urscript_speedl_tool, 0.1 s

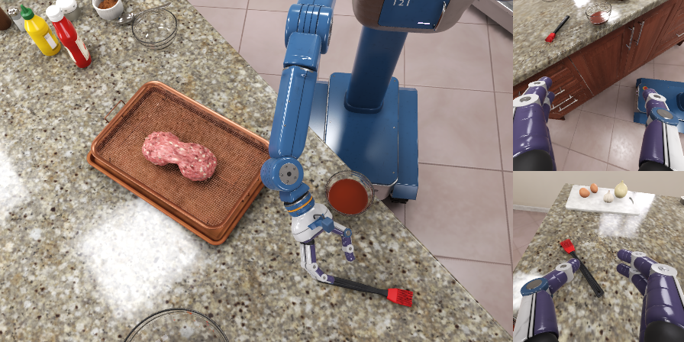R 122 955 220, 49 56 -67, -75 -13 -65, 54, tips 0 -36 146, 12 35 147, -12 35 146. L 624 955 485, -76 63 -18, -7 20 98, 126, tips 0 75 145, 12 -74 147, -12 -74 147. Camera 1098, -5 91 42, 100 5 0

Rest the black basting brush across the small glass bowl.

speedl(in_tool([-0.078, -0.004, 0.059, -0.02, 0.04, -0.01]), a=5) # right
rq_move(146) # right
set_thumb([0.000, 0.000, 0.000]) # right
set_index([0.000, 0.000, 0.000]) # right
set_middle([0.000, 0.000, 0.000]) # right
speedl(in_tool([-0.065, 0.015, 0.057, 0.00, 0.00, 0.00]), a=5) # left
rq_move(0) # left
set_thumb([0.000, 0.000, 0.000]) # left
set_index([0.000, 0.000, 0.000]) # left
set_middle([0.000, 0.000, 0.000]) # left
